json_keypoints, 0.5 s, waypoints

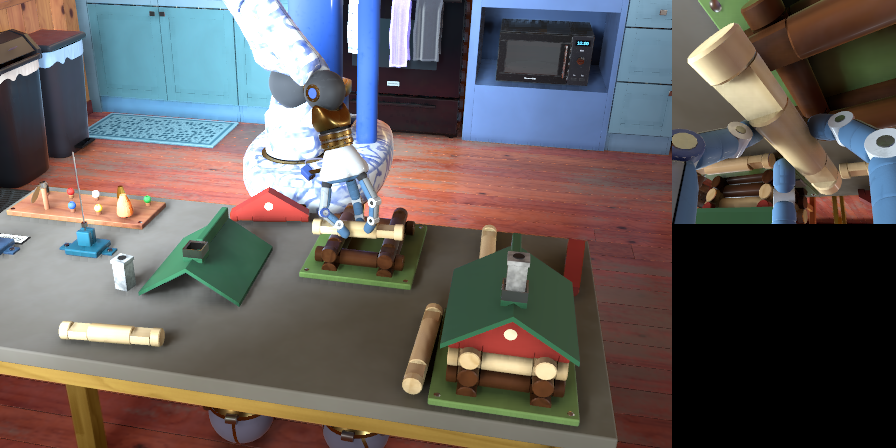R 481 228 98, 26 30 -92, -56 82 11, 35, tips 0 -24 146, 25 14 146, -20 12 145. Base. Camera 1694 444 710, -88 -19 -44, -21 98 0
{"arm": {"points": [449.6, 192.2, 207.9, 496.4, 205.0, 94.7, 465.5, 250.4, 100.5], "thumb": [0.0, -24.3, 145.8], "index": [25.2, 14.0, 146.1], "middle": [-20.5, 12.1, 145.4]}, "base": [0.0, 0.0, 0.000]}

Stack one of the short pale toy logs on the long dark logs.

{"arm": {"points": [444.5, 195.9, 200.5, 485.9, 213.7, 87.5, 463.9, 247.0, 91.9], "thumb": [0.0, -21.7, 144.3], "index": [16.3, 9.0, 143.1], "middle": [-16.1, 13.2, 144.3]}, "base": [-0.1, 0.1, 0.000]}
